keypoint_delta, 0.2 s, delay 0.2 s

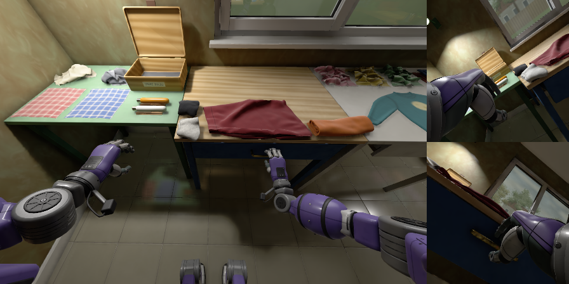R 261 593 359, 0 57 82, 0 -82 57, 36, tips 15 21 125, 21 73 125, 4 72 125, -13 73 122. L -274 400 234, 0 88 47, 0 47 -88, 40, tips 15 -20 124, 21 -75 125, 4 -74 125, -13 -75 121. Base. Head 0 53. Camera 1296, 0 79 61, 100 0 0

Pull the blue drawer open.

R500512519501497502501504497t500500500i500500500m500500500r500500500 L500500500500498504500502496t500500500i500500500 B500500500
